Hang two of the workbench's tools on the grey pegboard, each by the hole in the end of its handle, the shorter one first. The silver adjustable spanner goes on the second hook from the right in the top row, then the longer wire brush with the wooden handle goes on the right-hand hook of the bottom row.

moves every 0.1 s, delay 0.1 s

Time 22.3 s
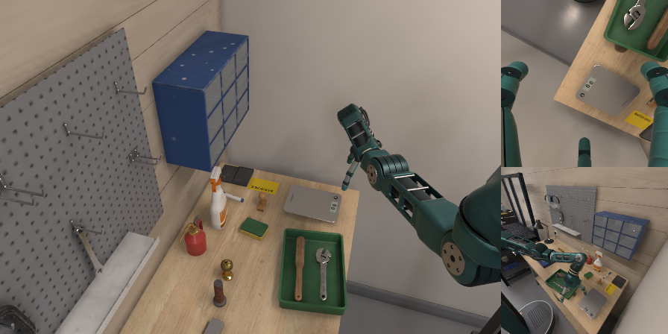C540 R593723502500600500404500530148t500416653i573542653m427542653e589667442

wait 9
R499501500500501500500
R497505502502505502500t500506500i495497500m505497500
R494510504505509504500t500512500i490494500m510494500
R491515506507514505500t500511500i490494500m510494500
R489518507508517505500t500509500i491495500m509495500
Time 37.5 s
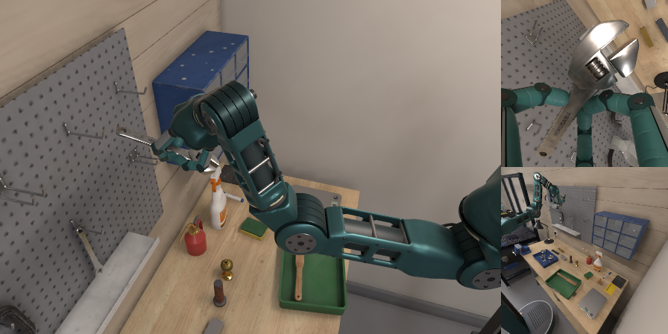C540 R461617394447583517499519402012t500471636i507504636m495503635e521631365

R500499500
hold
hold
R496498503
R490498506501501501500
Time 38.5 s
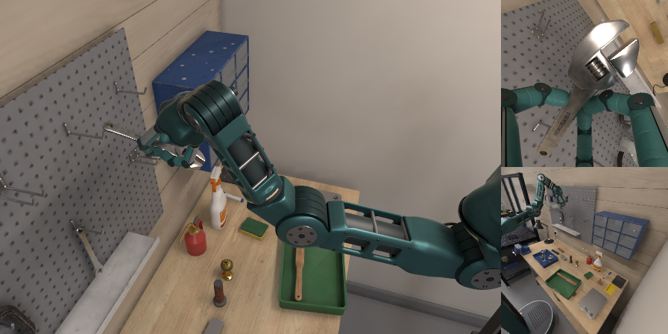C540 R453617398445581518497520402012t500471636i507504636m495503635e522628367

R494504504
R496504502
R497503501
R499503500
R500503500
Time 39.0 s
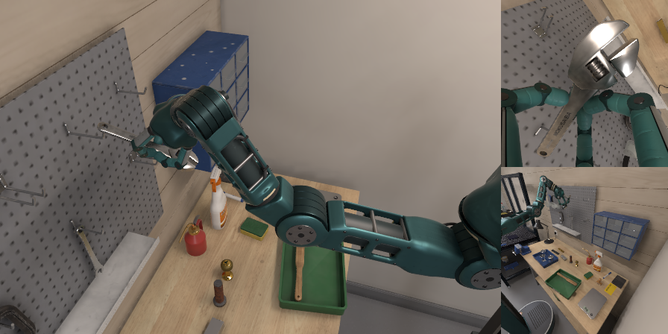C540 R449619400444580519496521402012t500471636i507504636m495503635e522629368

R499503500
R499504501
R499505501
R498505501
R498505500
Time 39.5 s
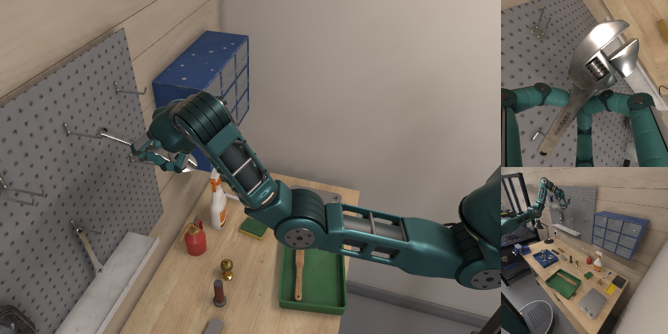C540 R448622400444580519496521402012t500471636i507504636m495503635e521631368

R499504500
R500502500
hold
hold
hold
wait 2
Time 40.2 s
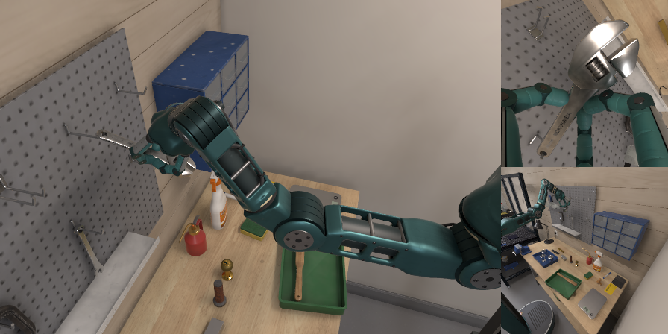C540 R448624400444580519496521402012t500471636i507504636m495503635e521633368

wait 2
R499502497499503503500
R496507496499505507500
R492511497500504511500
R490512499502503514500
R490512500503503516500
R490511500503503516500
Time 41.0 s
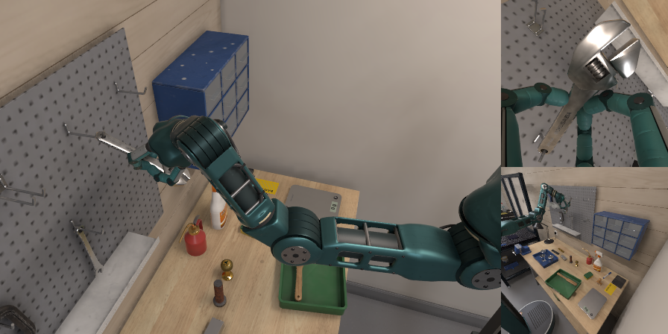C540 R444628399433571523488520403012t500471636i507504636m495503636e520644366

R489510501502502516500
R488509501502502516500
R488508501503502516500
R487507501503502516500
R486507501502501517500
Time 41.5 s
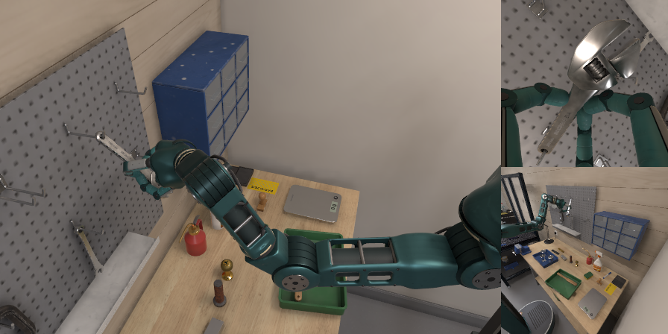C540 R437633400416547529477519404012t500471636i507504636m495503635e521662364

R486506502502501517500
R485505502502501516500
R485503502502501516500
R485503501501501517500
R485502500500501516500
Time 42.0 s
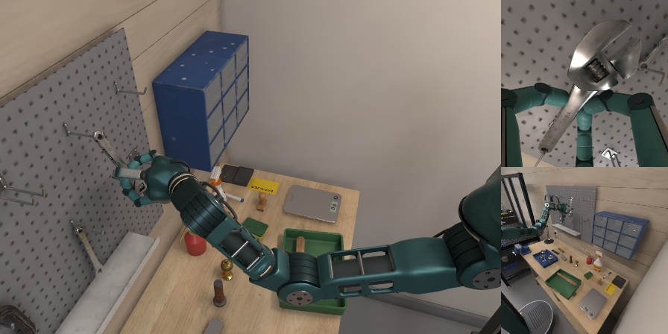C540 R428635401407519532471514405012t500471636i507504636m495503635e524673364

R485500496496501513500
R487499493491501509500
R489499496493501505500
R490499500497500502500
R492499503
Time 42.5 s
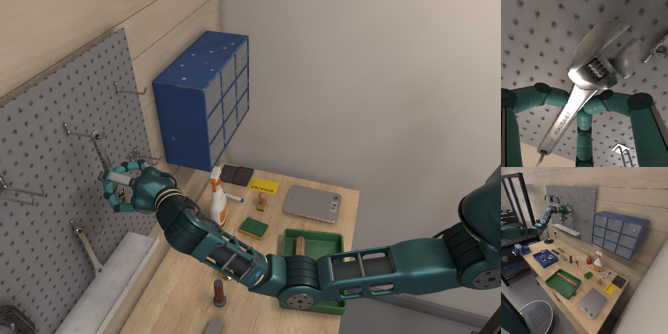C540 R420636399406502533467499406012t500471636i507504636m495503635e523672362

R493500503
R496501502
R499502501
Rt500511494i483490483m517490483
hold
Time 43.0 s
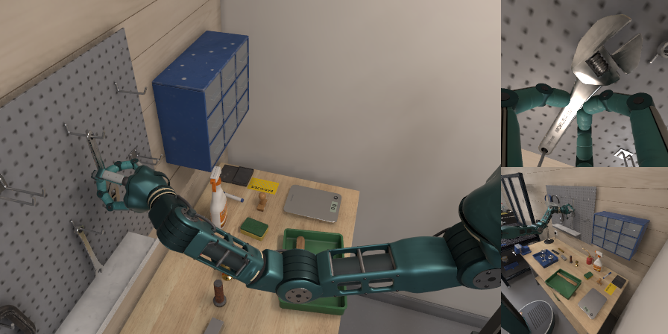C540 R417636400405501533467499405010t500473636i506504636m495503636e523669363

R500502500t500511493i482490482m518490482
hold
hold
Rt500510495i485491486m515491486
Rt500504501i490494495m510494495
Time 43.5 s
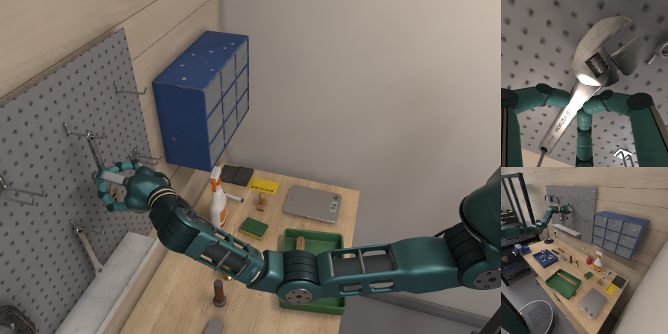C540 R417636400405501533467499405010t500473636i506504636m495503636e523669363

Rt500487513i514508515m485508515
R499502501t500462518i540523522m454527522
Rt500450513i563536514m440534516
Rt500458503m452528504
Ri532519495m468518494
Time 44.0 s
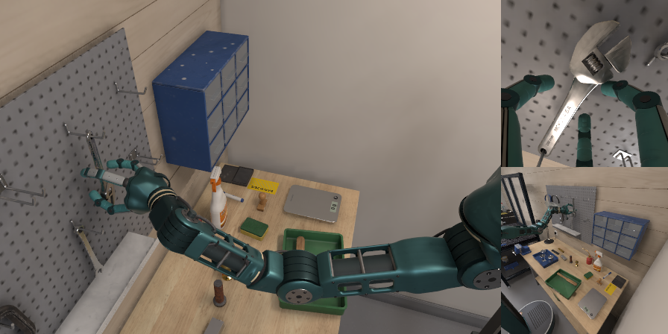C540 R417637400406502533467499406087t500439655i540523658m459524658e523669363

Rt500491498
hold
Rt500498500
Rt500498500i501501499
Rt500500501
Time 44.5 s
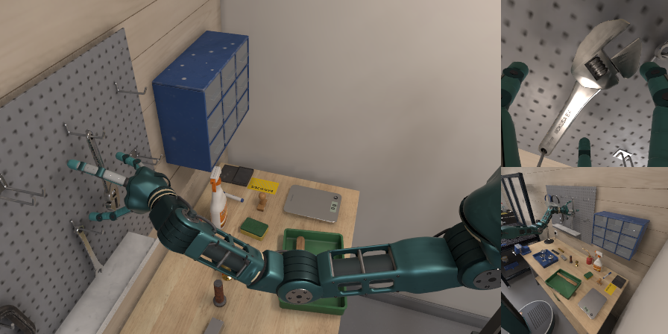C540 R417636400405502533467499405148t500416652i572542653m427542652e523669363

Rt500503500i500500499m501499500
R509501497499502503500t500509500i495497500m506496500
R521503493497505506500t500512500i490494500m511494500
R531506491494508510500t500511500i490494500m510494500
R536509491492510514500t500508500i490494500m510494500
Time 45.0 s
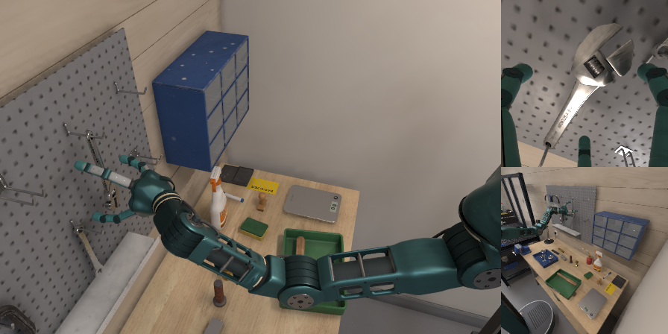C540 R421637399407499536464495407137t500423653i567539653m433538653e524674361

R539513493490511516500t500505500i490494500m510494500
R541516497487512518500t500504500i490494500m510494500
R541519500486512520500t500505500i490494500m510494500
R539521504486512521500t500507500i490494500m510494500
R536523506486512521500t500508500i490494500m510494500
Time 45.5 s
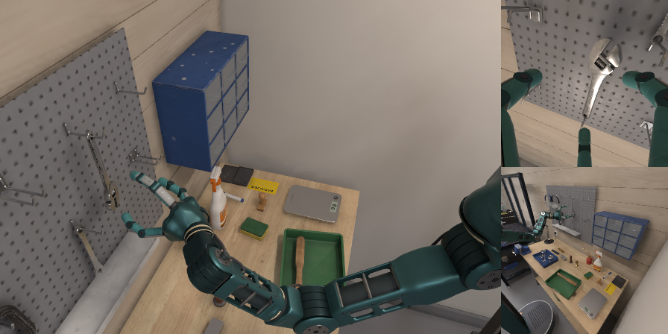C540 R443644397419481555453464419107t500434653i552530653m449530652e532691355

R534524509486512521500t500509500i490494500m510494500
R533526511486511521500t500509500i490494500m510494500
R532528513486511520500t500509500i490494500m510494500
R530529515486512520500t500508500i495497500m504497500
R529530517486512520500t500510500i495497500m505497500
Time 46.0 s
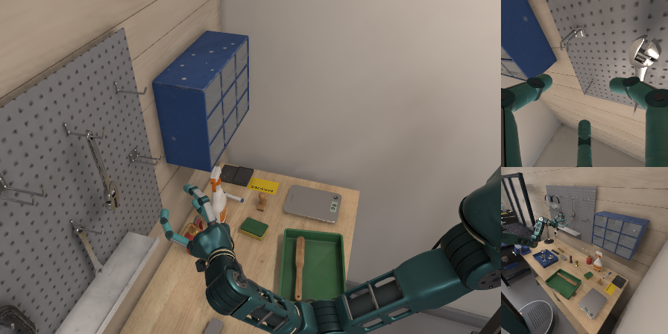C540 R462657403442472576460428443075t500447653i537521653m463521653e540702354

R529532519485512520500t500512500
R529532520485513519500t500505500m502499500
R529531520486513519500t500508498i488493497m512493497
R528532520486513520500t500504500i499499500m501499500
R528531520486513520500t500507499i494497499m506497499
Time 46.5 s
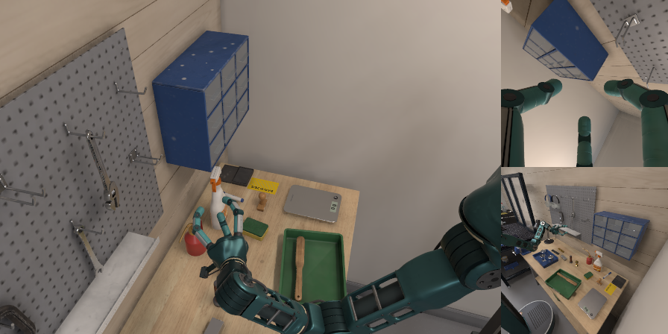C540 R479675413471479593481406473057t500460653i530518652m469518652e546708357

R527531520486513519500t500501500i505503501m495503501
R527531520486513519500
R526531520486513519500
R525531520486513518500
R525531521485514518500
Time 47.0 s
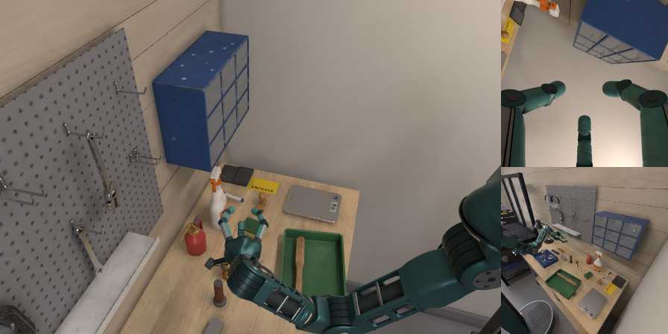C540 R494692424500499600514401499055t500464652i531518652m469518652e551713364

R525531521485514518500
R524531520485514517500
R524530519485514517500
R524530519485515517500
R524529519484515516500
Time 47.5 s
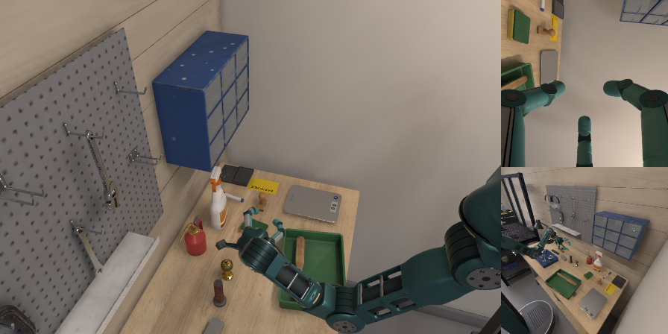C540 R508710435521530593547414517056t500463652i531518652m469518652e557716372

R524529519484515516500
R524529518484515516500
R524528518484515515500
R524527518484515515500
R524528517483515515500
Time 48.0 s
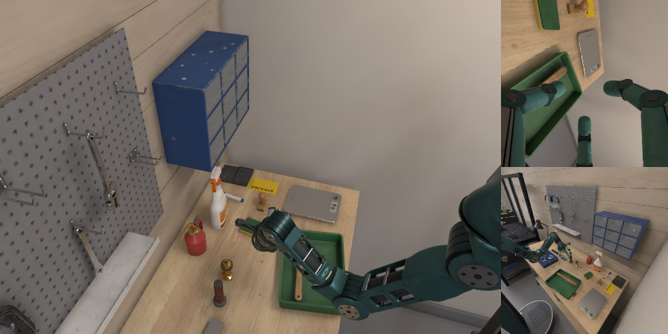C540 R521727445531563571575438522056t500463652i531518652m469518652e564718382

R523528516483515515500
R523528515483515515500
R522529514483515515500
R522530514484515515500
R521529512484514514500
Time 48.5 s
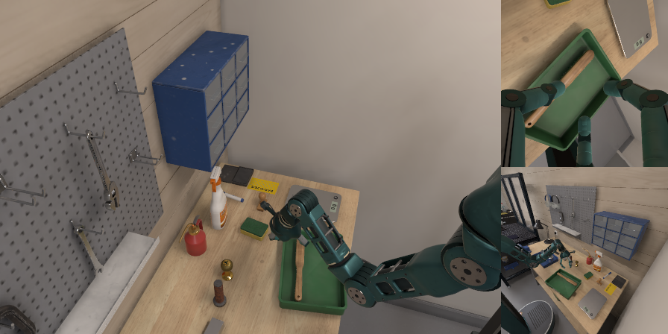C540 R533743452525589538594468512056t500463652i531518652m469518652e575720392

R519529511484513514500
R516528509486512514500
R513526507489511512500
R510524505491509509500
R506523503493506507500
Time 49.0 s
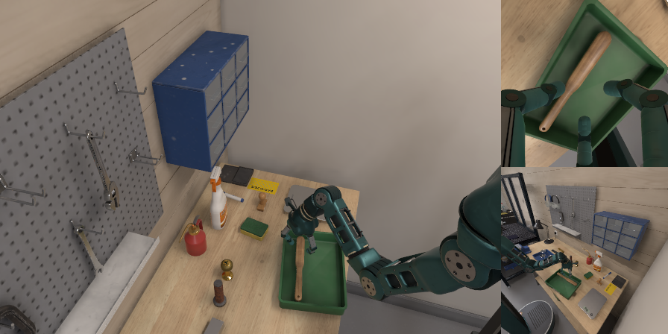C540 R542759457507599507600493494056t500463652i531518652m469518652e586722397

R503515501496503505500
R501506501
hold
R500500500
hold
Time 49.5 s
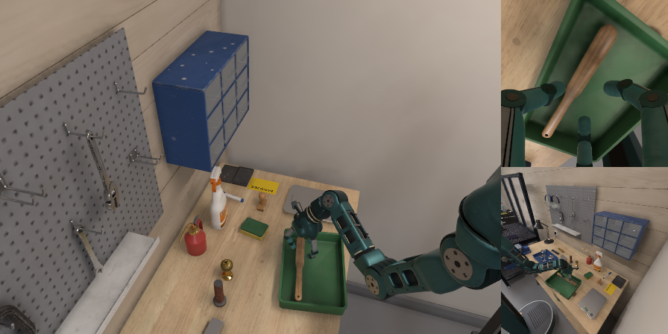C540 R544766458500600500599500488056t500463652i531518652m469518652e588722397

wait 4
R499509500
R499518500
R500522499
R500522500
R500520500
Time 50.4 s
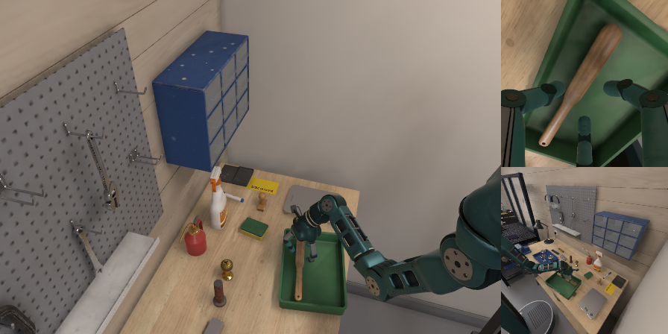C540 R543772458500600500599500488056t500463652i531518652m469518652e589722396

R500517500
R500513500
R500510500
hold
hold
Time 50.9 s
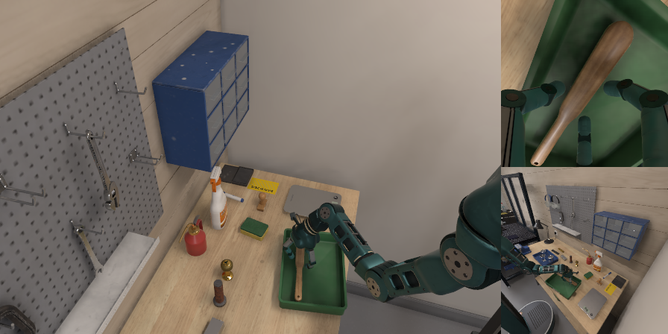C540 R543780458500600500599500488056t500463652i531518652m469518652e589723396

hold
Rt500505500i496498500m504498500
Rt500510500
Rt500506500i496498500m504498500
Rt500504500i496498500m504498500
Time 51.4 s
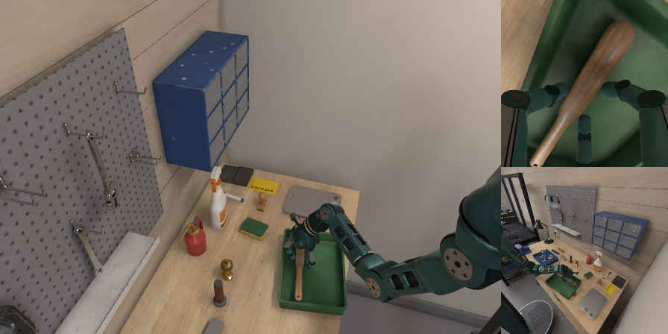C540 R543781458500600500599500488047t500470652i529516652m472516652e589723396

Rt500498500i496498500m504498500
Ri496497500m504498500
Rt500503499i496498499m503498499
Rt500509498i492495497m508495497
Rt500513496i487493494m513493494
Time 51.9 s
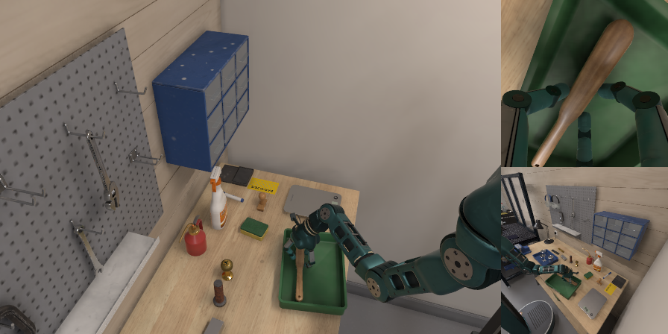C540 R543781458500600500599500488041t500470652i524514652m476514652e589723396

Rt500512496i487493494m513493494
R500500500t500514495m513493494
Ri491495496m511493495
Ri492495497
Rm511493496
hold
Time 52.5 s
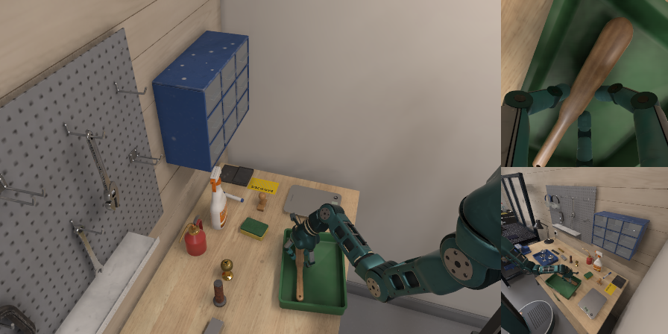C540 R543781458500600500599500488035t500471652i520512650m478513651e589723396

R500497500
R500492500
R500486500i492495497m510493495
R500481500i493495497m510492495
R500477500i493495497m510492495
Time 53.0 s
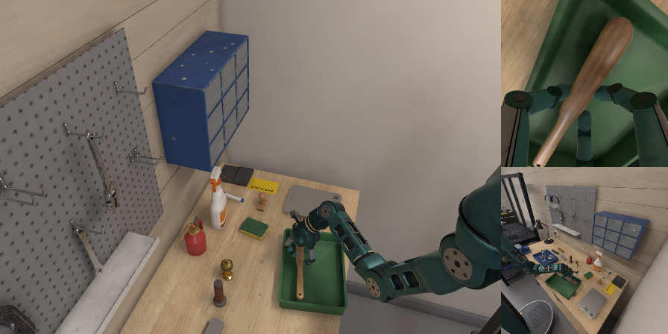C540 R543777458500600500599500488035t500471652i520512651m478513651e589723396

R500473500i493495497m509492495
R500473500i494495497m509492495
R500475500i494495497m509492496
R500481500i494495497m508492496
Ri494495497m509492496
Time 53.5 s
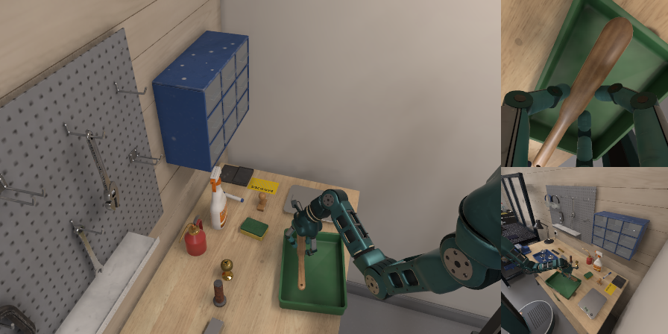C540 R543763458500600500599500488035t500471652i520512651m478513651e588722397

R500498500i494495497m509492495
Ri494495497m508491495
Ri494495498m508491496
R497495500501497498500i494495498m508491496
R492489501503492495500i494494497m508491496
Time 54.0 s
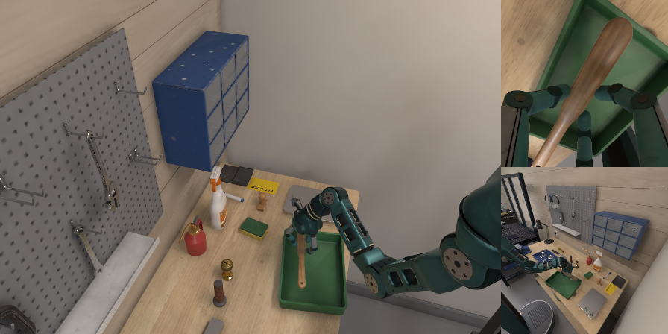C540 R543762458500600500599500489035t500471652i521512651m478513651e588722398

R487483502506487493500i494494497m508491496
R484479503508483491500i494494497m508491496
R482477503510481490500i495495497m507491496
R481476503511480490500i495495498m507491496
R482477503512479490500i496495498m507491496
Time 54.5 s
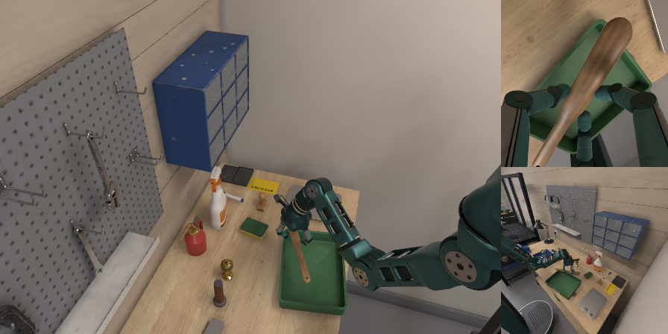C540 R536752460513598517597484516035t500471652i521512651m478513651e580717401

R483479503513479489500i495495498m507491496
R483480503513479490500i495495498m507491496
R483481503513478490500i496495498m507491496
R484482504514479490500i496495498m507491496
R486484503514479490500i496495498m507491496
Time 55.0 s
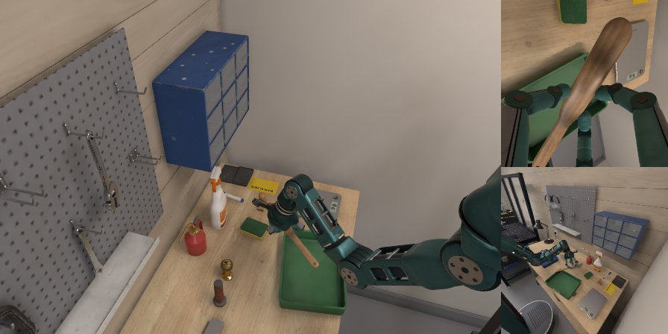C540 R527741463519587547579459545035t500471652i521512651m478513651e570714400

R487485503514479491500i496495498m507491496
R488486503514479491500i496495498m506491496
R489486503514479490500i497495498m506491497
R489487502513479490500i497495498m506491497
R489487502513478490500i497495498m506490497
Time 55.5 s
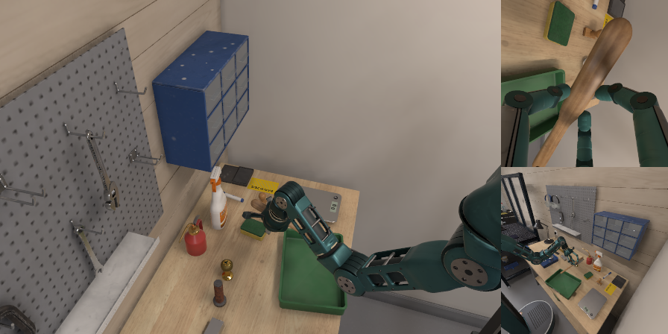C540 R520732465508568573549433557036t500471652i521512651m478513651e566714396

R489487503513478489500i497495498m506490496
R490486502513479489500i497495498m506490496
R491486502513479489500i497495498m506490496
R491485502512479489500i497495499m506490497
R491484502512479488500i497495499m506490497
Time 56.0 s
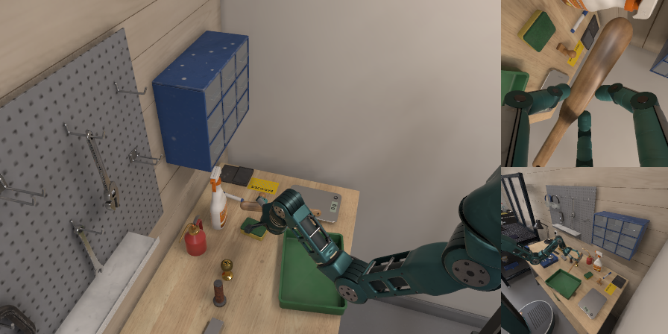C540 R514725467487549586511414550036t500471652i521512651m478513651e567716391

R492484501511478487500i497495499m506490497
R492485501511478487500i497495498m506490496
R492484501510479487500t500513495i498496498m505490496
R492483501510479487500i499496499m505491497
R493482501510479487500i499496499m505491497
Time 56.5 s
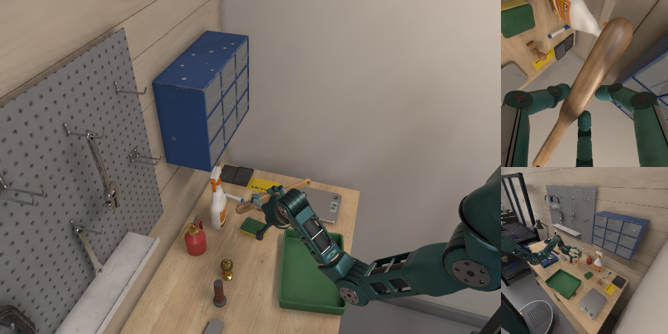C540 R508716467462537585473408528036t500471652i521512651m478513651e567717390

R493483501510479486500i498495498m506491496
R493482500510479486500t500514495i497495498m506490496
R493483500509479485500i498495498m506490496
R492482500509479485500i497495499m506490497
R492482500509479485500i497494498m506490496
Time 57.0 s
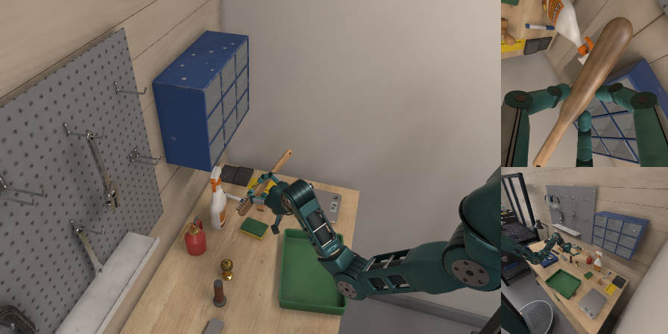C540 R504706467440536571444417495036t500471652i521512651m478513651e566715393

R493481499509479485500t500515495i497494499m507490496
R493481499510480485500i497494499m506490496
R493481499510480486500i498495499m506490496
R493481499509480485500t500514495i498495499m506490497
R493480499509480485500t500513495i499495498m505491497
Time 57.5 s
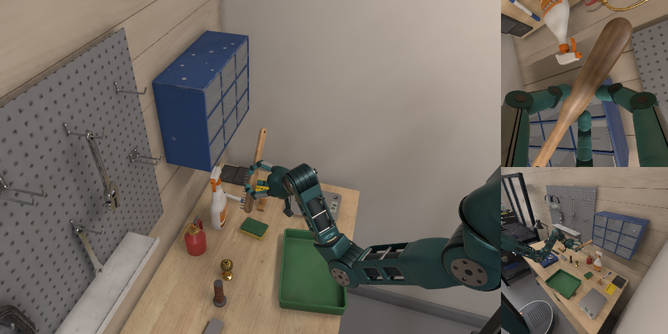C540 R499696467427544552433439458036t500471652i521512652m478513651e563710399

R493481499510480485500t500512496i499496499m504492498
R494481499510480484500i499496499m504492497
R493480499510480484500t500511496i499496499m504492497
R493480499510480484500i499496499m504492497
R493481499510480485500i499496499m504493497
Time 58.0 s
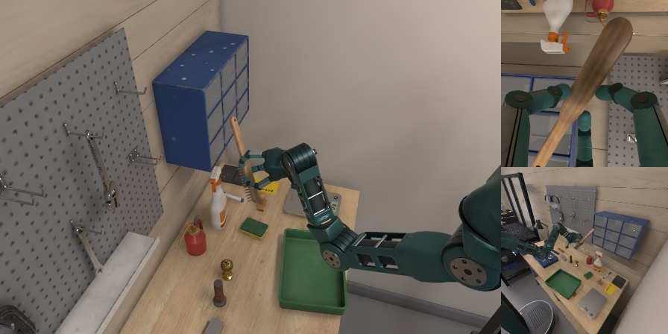C540 R495686466426559533441469425036t500471652i521512652m478513651e557701406

R493481499509480485500t500512496i499496499m504492498
R492481499509480484500i499496499m505492498
R492480499510480484500i498496498m505492497
R491480499510480484500i499496499m505492497
R491481499509481485500i499496499m504492497
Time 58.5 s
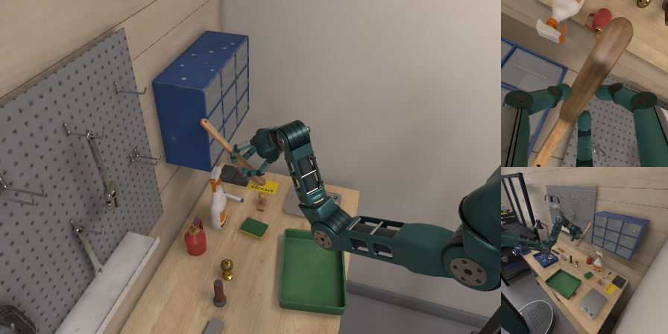C540 R492677465437575519469498405036t500471652i521512651m478513652e551689411

R491481499509482486500i499496499m504492497
R493483499508484487500i499496499m504492497
R494486500507486488500i499496499m505492497
R495489500506489491500i498496499m505491497
R495491499505492493500t500513495i498495499m505491497
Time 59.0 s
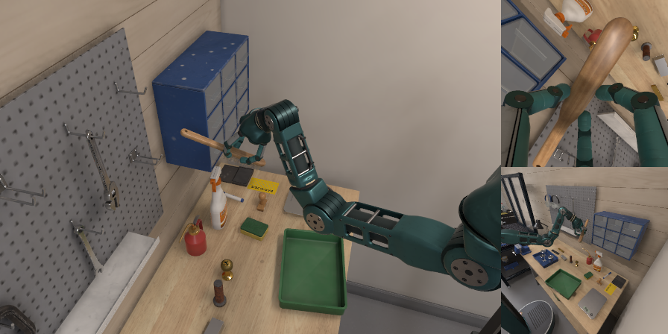C540 R488668465453587513501516401036t500471652i521512651m478513651e545676414

R497494499503495496500i498496499m505491497
R499497500501498498500i498496499m505491497
Ri498496499m505491497
Ri498496499m505491497
Ri498496499m505491497
R498499496i498496499m505491497
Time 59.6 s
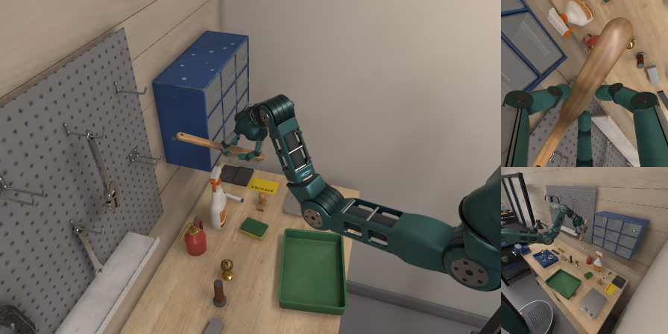C540 R487667465457589514509519402036t500471652i521512651m478513651e543672414

R495499491i498496499m505491497
R492499486i498496499m505491497
R490499484501501500500i498496499m505491497
R489499482i498496499m505491497
R490499482500501500500i498496499m505491497
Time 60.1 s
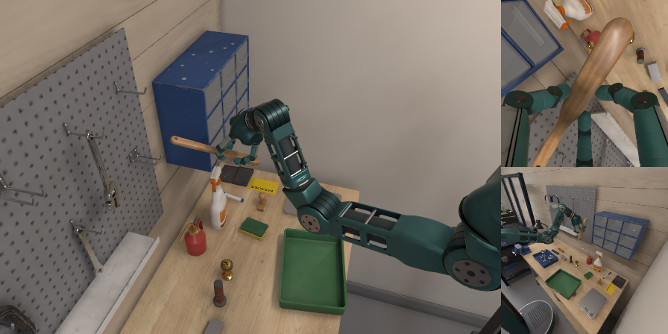C540 R483666459457589515508520402036t500471652i521512651m478513651e540672410

R491500483500502500500i498496499m505491497
R492501485i498496499m505491497
R492503488t500512496i498496499m505492497
R493503490i498496499m505492497
R495504494i499496499m505492497
